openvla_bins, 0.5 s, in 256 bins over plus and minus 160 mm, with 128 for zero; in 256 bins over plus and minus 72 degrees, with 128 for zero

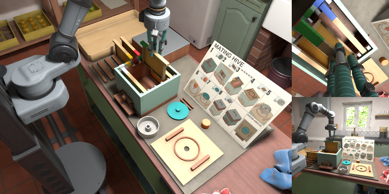R 42 -202 1012, -1 63 78, 80 -46 38, 27. Camera 942, 0 -63 -78

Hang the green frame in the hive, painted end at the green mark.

127 166 174 128 128 128 0
